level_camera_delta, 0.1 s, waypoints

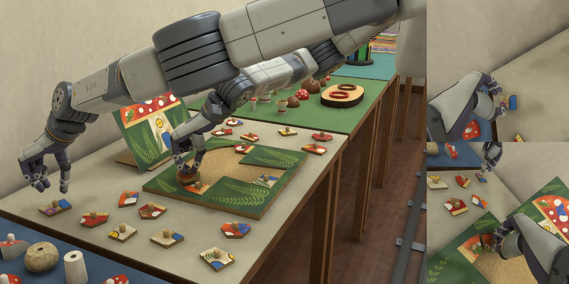R -69 439 912, -1 100 0, -97 -1 23, 4, tips 14 34 124, 23 55 125, 6 52 126, -10 41 61, -22 41 55. L -349 425 812, 0 100 0, 94 0 -34, 33, tips 15 -23 125, 23 -71 125, 6 -71 126, -10 -40 66, -22 -39 60. Base. Camera 483, -1 38 92, 100 2 0

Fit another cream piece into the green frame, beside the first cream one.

R499504498503501499496t500505498i499496499m500499499r500500501l500500500 L500513499500499500491t500495500i500504500m500505500r500500500l500499499 B500500500
